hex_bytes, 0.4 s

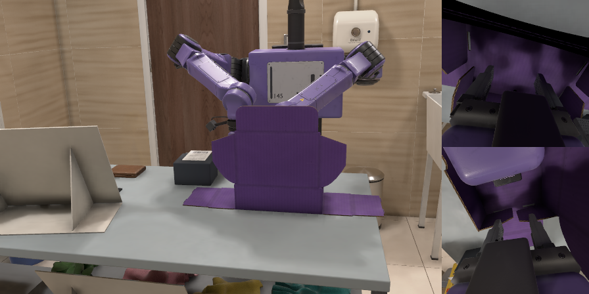R 40 411 1222, -1 100 -5, -24 -5 -97, 53. L 168 463 1189, 1 100 0, -98 1 19, 82. Base. Camera 493, -1 26 96, 100 4 0

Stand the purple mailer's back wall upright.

8008008008008008006DC8126274A57AA8048635C3800800800
